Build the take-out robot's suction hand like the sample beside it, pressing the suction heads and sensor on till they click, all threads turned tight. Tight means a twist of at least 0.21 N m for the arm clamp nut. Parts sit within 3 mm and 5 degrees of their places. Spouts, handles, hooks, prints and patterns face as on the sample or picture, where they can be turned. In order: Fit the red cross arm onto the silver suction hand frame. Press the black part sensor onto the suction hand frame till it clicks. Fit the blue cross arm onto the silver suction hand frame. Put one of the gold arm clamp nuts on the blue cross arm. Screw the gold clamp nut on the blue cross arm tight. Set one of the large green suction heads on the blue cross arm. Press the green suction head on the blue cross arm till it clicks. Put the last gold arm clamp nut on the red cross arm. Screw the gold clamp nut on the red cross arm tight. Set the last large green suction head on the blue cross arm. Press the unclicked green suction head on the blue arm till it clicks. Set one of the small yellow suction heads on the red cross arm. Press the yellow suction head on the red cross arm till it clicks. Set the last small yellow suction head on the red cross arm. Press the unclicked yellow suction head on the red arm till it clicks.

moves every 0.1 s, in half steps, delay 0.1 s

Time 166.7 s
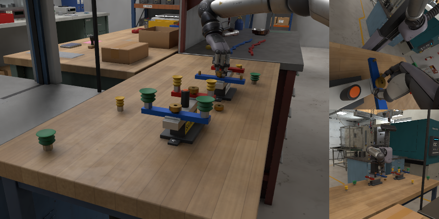C521 R544553480500600501553501416020t513517604i512562605m506536562r492534555e587495454

R497498494498352500500e458448481
R499496496498352500500
R501496496498352500500
R502496498500354498500
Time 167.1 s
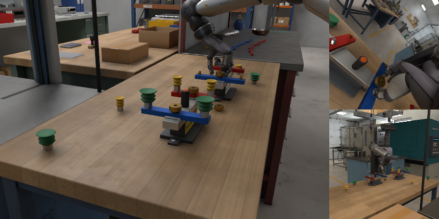C521 R544553480499600500596500471020t513517604i512562605m506536562r491534555e583488452

R501498496500354500500
R499498496500358500500
R499498494500384500500
R499498494500416500500
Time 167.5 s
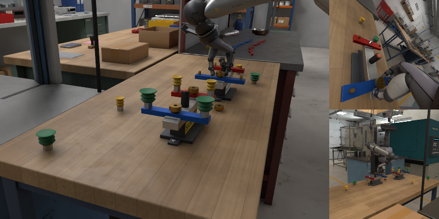C521 R544552480500600499589500545020t513517604i512562605m506536562r491534555e593487452

R497498496500442500500r500500501
R498498498500454500500
R500498498500458500500
R499500496500458500500e535524504
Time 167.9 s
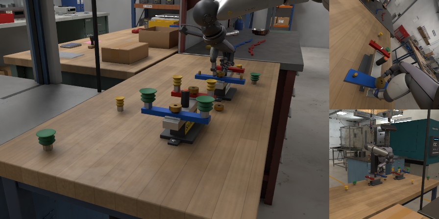C521 R544552479500600499569501572020t513517604i512562605m506536562r491534556e600489453

R499500496500458500500e547592514
R497500496500450500500
R499500496500442502500e553700503
R502498498500438502500
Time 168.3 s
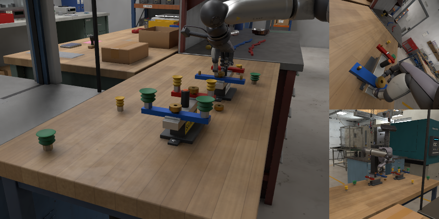C521 R543553479500600498545502589020t513517604i512563605m506536562r491534556e607509455

R508498499502436502500e551618477
R508498499502418500500e564586469
R508498501502392500500e578570458
R507496503502372500500
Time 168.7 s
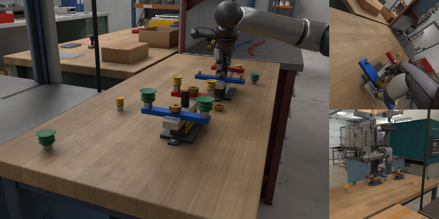C521 R544553478500600498507502600020t513517604i512563605m506536562r491534556e616526451

R509496503504360501500
R507494503504356501500
R504496501504354501500e544544458
R502496502505386503500
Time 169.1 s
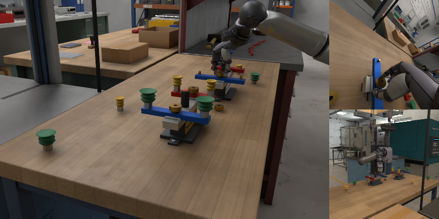C521 R545553479501600498435502576020t513517604i512562605m506536562r491534556e627535443

R500496502505428503500
hold
hold
R498498498500496500500
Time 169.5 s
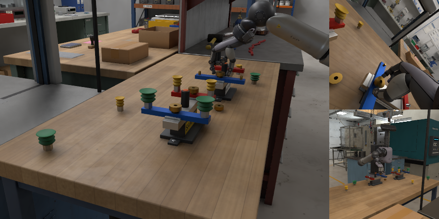C521 R545552479500600500415500553020t513517604i512562605m506536562r491534556e629537441

hold
hold
R499502496500502500500t500501500i500498500
R499502496500504500500t500509500i500490500
R499502496500508500500t500511500i501488500
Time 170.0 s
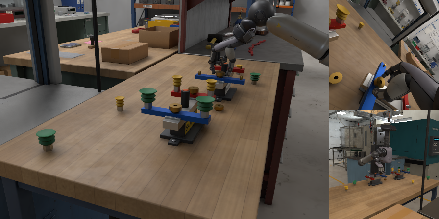C521 R545552479500600500415500553019t513517604i512562605m506536562r491534556e629537441

R500500498500512500500t500511500i501491500
R500500498500520498500t501510497i502486496r500500499
R500500498500532498500t503528488i506469485m500500498r500500497
R499502496500564498500t506541474i509457470m500500497
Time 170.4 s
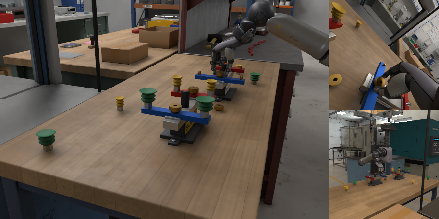C521 R545553479500600499421500561010t513523604i512557606m506536562r491534555e628537441

R499500496500598500500t507542473i510457469
R499500496500624500500t508544471i511456468m500500497r500500498e462460537
R497498496502636500500t508542473m500500497r500500498
R496498499502640500500t508540474r500500498
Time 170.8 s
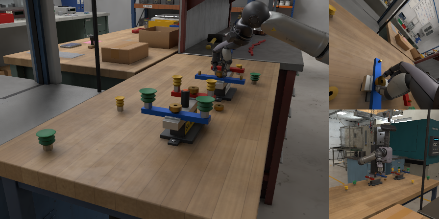C521 R545553479501600498459502591008t511527603i513559605m506536558r491534552e624531446

R496498501502642500500i511452468m500500497r500500498
R498498502504644499500
R500498502504644497500t510539475m500500497r500500498
R500496502504644497500
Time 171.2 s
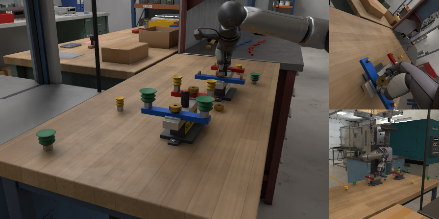C521 R544553479500600498534502594007t510527603i512559604m506536555r491534550e610512454

R500498502504640497500m500501498r500501498e395374504
R500498502504624499500e405396492
R500498500502606500500e420416485
R502498500502592500500e432432481
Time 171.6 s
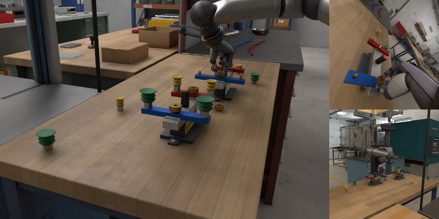C521 R544553479501600499591500541008t512527603i512559604m506537553r491535548e594494454

R502498500500584502500t508540474i511453469m500501500r500501499e440448482
R502498500500580502500
R502496500500578502500
R502498500500578502500
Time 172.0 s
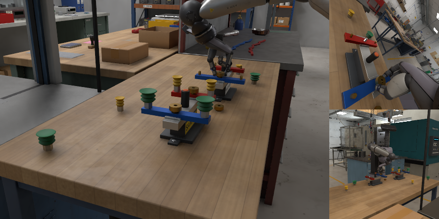C521 R544553479501600499600499503009t513527603i512559604m506538553r491536547e585488452

R504498499500578500500
R504498497500578500500
R504498497500578500500
R504498497500578502500
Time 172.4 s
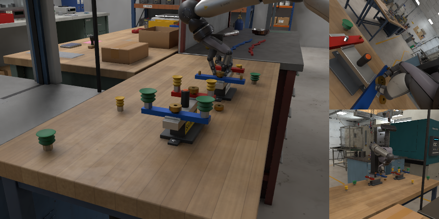C521 R544553480501600500592499461009t513527603i512559604m506538553r491536547e582489452

R504498497500578502500
R504498497500578502500
R504498497500578500500
R503498495498578502500
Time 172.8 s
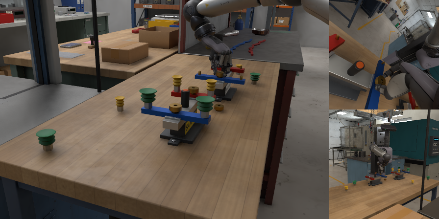C521 R544553480501600500563500422009t513527603i512559604m506538553r491536547e583492453

R503498495498578502500
R503498495500578502500
R503498495500580502500
R501498494500580502500
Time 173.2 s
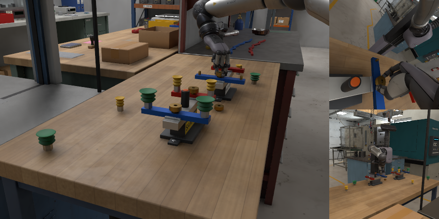C521 R544553480501600500531500405008t510527603i513558604m506538553r491536547e589494454

R501498494498580502500
R499498494498578502500
R499498494500576502500
R497498494500564502500t517539474
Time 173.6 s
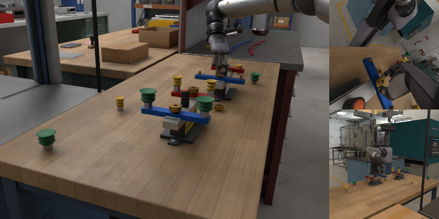C521 R545553480501600500483500401007t503528602i515557604m506538553r491536547e599499455

R495498495500548502500
R493498495500536502500t521539474
R493498497500530502500
R493498497500528502500t523540472i509455470e526552498
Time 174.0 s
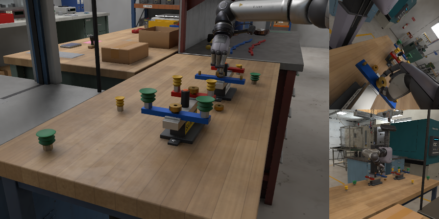C521 R545553480501600499463500407006t502528601i515556604m506538553r491536547e607507455

R494498499500528502500
R494498499502528502500e523540494
R494498499502528502500
R496498499502528502500
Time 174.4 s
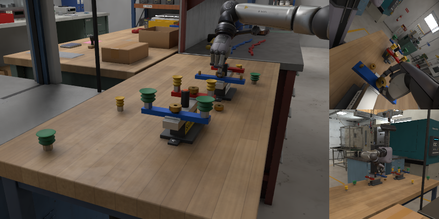C521 R545553480501600499450499414006t503528602i515556604m506538553r491536547e610514454

R496498499502528502500t523541471i510456471e523526492
R496498499502528502500
R496498499502530502500
R498500498500492500500
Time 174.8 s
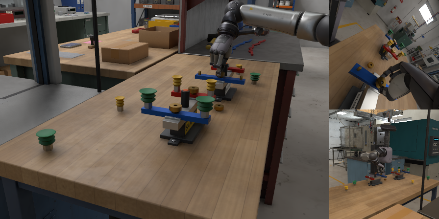C521 R545553480501600499438500422008t506527603i514557604m506538553r491536547e613518453

R499500496i512456472
hold
hold
hold
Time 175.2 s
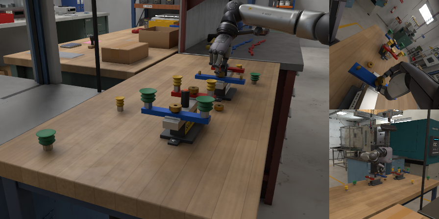C521 R545553480501600499442500418009t511526603i512557604m506538553r491536547e611515454

R501498496500502500500
hold
hold
hold
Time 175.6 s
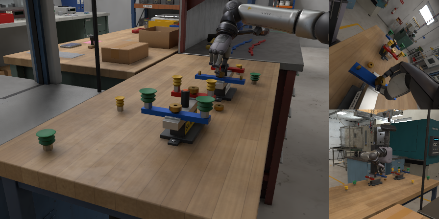C521 R545553480502600498442500418009t512526603i512557604m506538553r491536547e611515454

Rt511529486i506470488
Rt502505499i501494499
R501500494t500499500i500501500
R501500496t500498500i500503500
Rt501498499i500504499
Rt502494499i500507500m500500501r500499501
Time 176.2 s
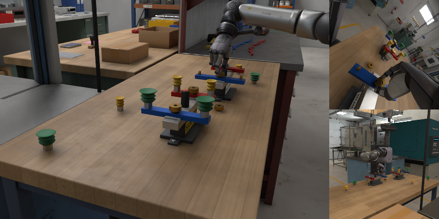C521 R545553479501600498442499419014t511522604i512559605m506538553r491536547e612515454

Rt502489500i500508500m500499504r500499504
Rt501492501i500505501m500500505
Rt500496501i500500501m500500505r500499505
Rm500500505r500499504
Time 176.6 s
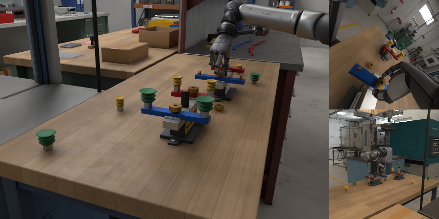C521 R545553479501600498442499419026t513513604i512567605m506538557r491535551e612516454

Rr500499504
Rm500499503
hold
hold
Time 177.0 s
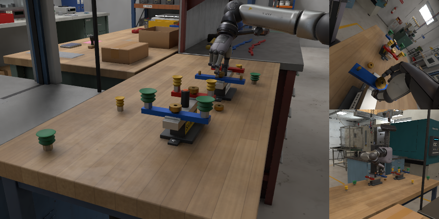C521 R545553479501600499442499419024t512513604i512564606m506537562r492534555e612516454

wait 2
R500486498500494500500t500494500i500506500
R500472498500486500500t500486500i500515500
R500458498500474500500t500478500i500522499
R500454498500458502500t500481499i500519498m500500501
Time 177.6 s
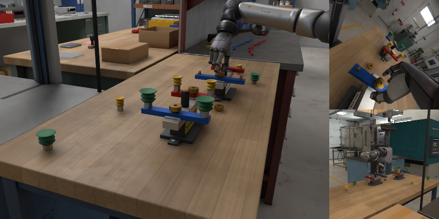C521 R545550480501600499447499415043t512502605i512578606m506537562r492534555e610513454

R500462498500430502500
R500476498500402500500
R498486498500384500500
R495490497498374500500
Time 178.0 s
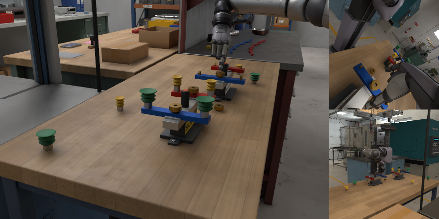C521 R546545480501600500490500401060t512490603i512589604m506537563r492534555e599500455

R495492497496370503500
R497494496496370503500e422450483
R499494496496370503500e440446480
R499492496498370500500e453434474
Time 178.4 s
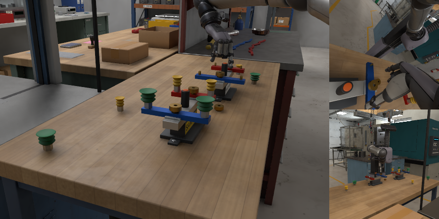C521 R545545480501600499557499418060t512490603i512589604m506537563r492534555e586491453

R499490496498370500500e464424468
R500492498498370500500e472410456
R504492499498370500500e491414459
R506492499498370500500e519430466
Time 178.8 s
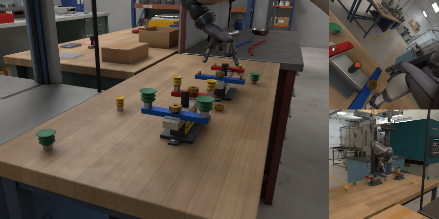C521 R544544480501600499599499485060t512490603i512589604m506537563r492534555e581478447

R506492499498370500500
R504492497498370500500
R500492498498368500500
R497490496498376502500e572464482
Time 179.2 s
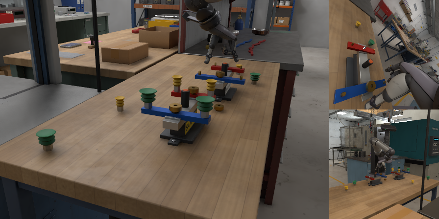C521 R545543480501600499589500546060t512490603i512589604m506537563r492534555e589471444

R495476493500408500500e545450466
R487460486500446500500e513442455
R466454469500466500500e489450459
R441456451500466500500
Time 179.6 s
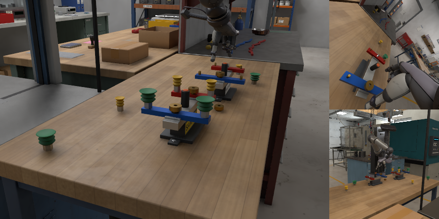C521 R542537477501600499561500579060t512490603i512589604m506537563r492534555e594463439

R419470433500460500500
R408482423500454500500
R401492418500452500500e454496492
R398500416500452500500
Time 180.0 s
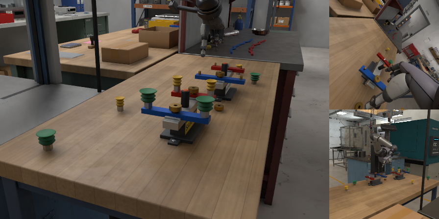C521 R530534467502600499543500590060t512490603i512589604m506537563r492534555e588460435

R398504416500450502500
R398508416500450502500
R400508414500450502500
R400508414498450502500
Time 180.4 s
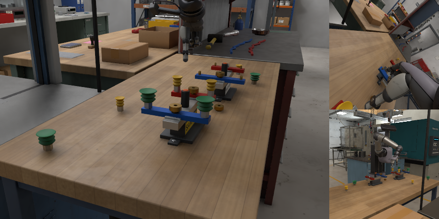C521 R514536454501600500517500598060t512490603i512589604m506537563r492534555e578460433

R400508414498450500500
R398508416500450502500
R398508416500450502500
R398510414500450502500
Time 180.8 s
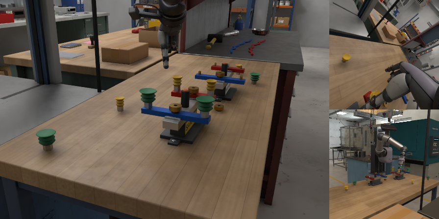C521 R498537441501600500490500599060t512490603i512589604m506537563r492534555e568460428

R400510414498450500500
R400510416498450500500
R400508416500450502500
R400508416500450502500
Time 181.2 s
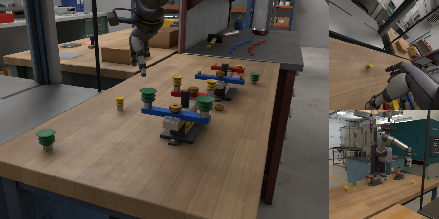C521 R482539428501600500463500593060t512490603i512589604m506537563r492534555e557463423

R400508414500450502500
R400510414498450502500
R400512416498450502500
R400518416498450502500
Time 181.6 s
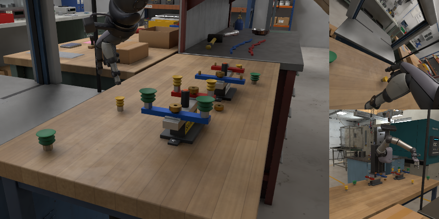C521 R465541415501600500439500579060t512490603i512589604m506537563r492534555e547468417

R403526417500450502500
R408536423500452502500
R422546434500462502500
R438554448500472502500
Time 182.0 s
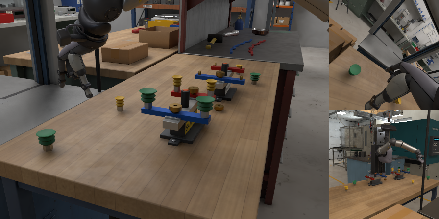C521 R450546402500600500421500561060t512490603i512589604m506537563r492534555e538478411

R462554466
R478550479
R492534489
hold
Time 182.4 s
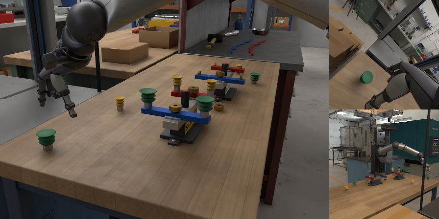C521 R445554398500600500417500555060t512490603i512589604m506537563r492534555e533485408

R502506498500500500500
hold
hold
hold
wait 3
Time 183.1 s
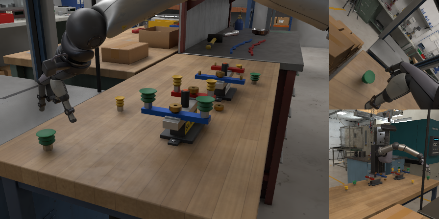C521 R445555398500600500417500555060t512490603i512589604m506537563r492534555e533485408

hold
Ri501500500
Ri503500500m499501509
Ri505501500m498510528
Ri506501500m499535540
Ri505501500m500547533
Rm501540517
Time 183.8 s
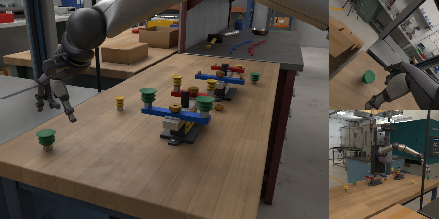C521 R445555398500600500417500556078t512490603i519589604m504572605r492534555e533485408

Rm502526503
hold
hold
R489506496t500508501i500488501m500491499
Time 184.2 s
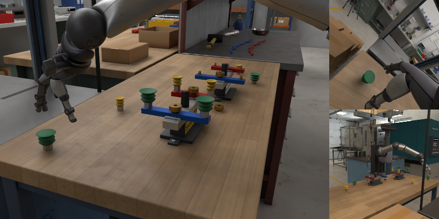C521 R445555398500600500417500556080t512490603i520590604m506589606r492534555e533485408

R476516492t500511501i500486501m500489499
R468528489t500508501i500493501m500489500
R468536489t500505500i500496500
R478544492t500501500m500499500
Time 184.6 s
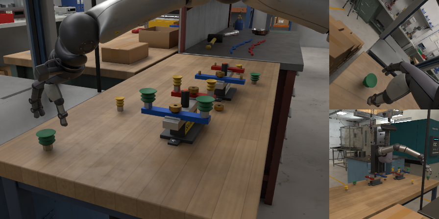C521 R441559397500600500417500555066t513499605i520579605m506577605r492534555e530491404

R489546494t500513501i500491500m500494500r500500499
R495544497t500503500i500499500m500499500r500500501
R500538498t501514500i500494500m500493499r500500499
R500526498t500497499i500503500m500502500r500500501
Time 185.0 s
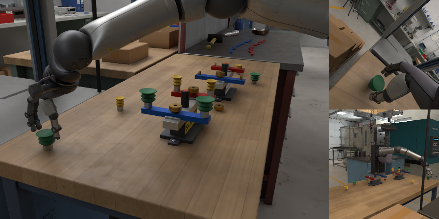C521 R439566396500600500417500556050t513509605i520572605m506572605r492534555e528496402

hold
R502504498
Rt500496500
hold
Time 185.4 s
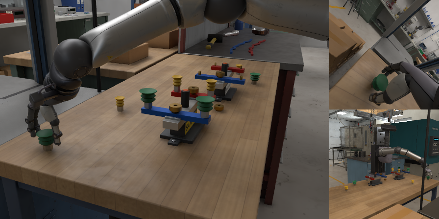C521 R439568396500600500417500555060t513503605i520575605m506576605r492534556e528498402

hold
Rt500505500i500496500m500496500
Rt500512500i500489500m500488500
Ri500489500m500488500
Rt500511500i500489500m500488500
R502498500t500510500i500488500m500488500
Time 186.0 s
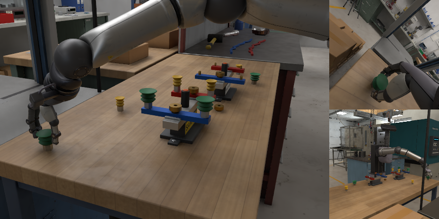C521 R439568396500600500417500555035t513515605i520563606m506562605r492534556e528498402

Rt500510500i500495500m500495500
Rt500499500i500499500m500499500
Rt501509498i499496499m499496498r500500499
Rt502519494i499490497m499490496r500500497
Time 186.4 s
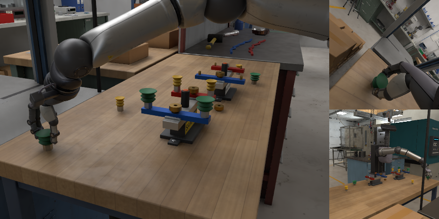C521 R439568397500600500417500555030t513517605i520560606m505560605r492534555e528498402

Rt503527491i498486496m499487495
Rt502525492
Rt502526491i498485496m500486495r500500498
Rr500500498
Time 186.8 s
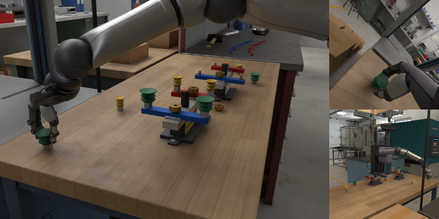C521 R439568397500600500417500556028t513519604i519560605m505559605r492534551e528498402

Rr500500498
R502494498
R502476500i499485496r500500498
R507454503
R524432520500508500500
